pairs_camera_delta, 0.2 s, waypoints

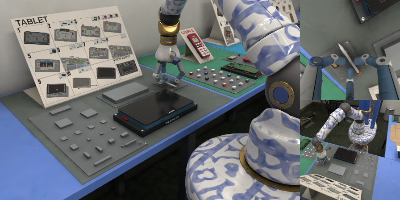R 64 -67 1039, -1 89 45, -96 -14 26, 21, tips 0 -19 132, 16 9 133, -16 9 133. Base. Camera 419, -1 -89 -45

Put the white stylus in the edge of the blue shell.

position x=+0 y=+5 z=+2 rotation rx=+0.1 ry=-0.1 rz=+0.0 grip=-1 thumb thumb_x=+0 thumb_y=+0 thumb_z=-1 index index_x=+0 index_y=-1 index_z=+0 middle middle_x=-1 middle_y=+0 middle_z=+0 | base forward=+0 left=+0 turn_left=+0.0
